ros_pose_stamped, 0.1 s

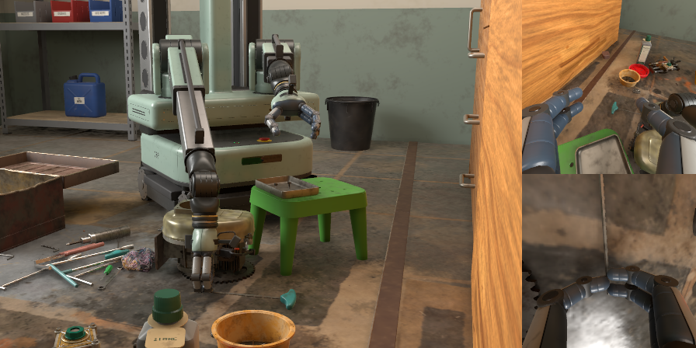R 721 -376 15, 24 -11 -97, 80 -55 26, 0, tips 0 -8 129, 12 6 130, -12 5 130. L 664 -110 362, 83 -31 -47, -35 -94 0, 75, tips 0 47 146, 12 -45 147, -12 -45 147. Camera 1989 -900 585, -87 45 -21, 46 89 0
right_pose: {position: {x: 0.7207, y: -0.3764, z: 0.0152}, orientation: {x: 0.876, y: 0.465, z: 0.079, w: 0.105}}
right_gripper: {position: 0.0000}
right_thumb: {thumb_x: 0.0000, thumb_y: -0.0080, thumb_z: 0.1290}
right_index: {index_x: 0.0115, index_y: 0.0059, index_z: 0.1300}
right_middle: {middle_x: -0.0115, middle_y: 0.0053, middle_z: 0.1304}
left_pose: {position: {x: 0.6639, y: -0.1100, z: 0.3625}, orientation: {x: 0.845, y: -0.152, z: 0.505, w: 0.091}}
left_gripper: {position: 0.0748}
left_thumb: {thumb_x: 0.0000, thumb_y: 0.0467, thumb_z: 0.1459}
left_index: {index_x: 0.0115, index_y: -0.0451, index_z: 0.1467}
left_middle: {middle_x: -0.0115, middle_y: -0.0453, middle_z: 0.1469}

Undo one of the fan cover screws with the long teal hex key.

right_pose: {position: {x: 0.7159, y: -0.3911, z: 0.0196}, orientation: {x: 0.872, y: 0.474, z: 0.067, w: 0.107}}
right_thumb: {thumb_x: 0.0000, thumb_y: 0.0074, thumb_z: 0.1174}
right_index: {index_x: 0.0115, index_y: -0.0079, index_z: 0.1215}
right_middle: {middle_x: -0.0115, middle_y: -0.0071, middle_z: 0.1224}
left_gripper: {position: 0.0755}
left_thumb: {thumb_x: 0.0000, thumb_y: 0.0470, thumb_z: 0.1459}
left_index: {index_x: 0.0115, index_y: -0.0455, index_z: 0.1467}
left_middle: {middle_x: -0.0115, middle_y: -0.0457, middle_z: 0.1469}
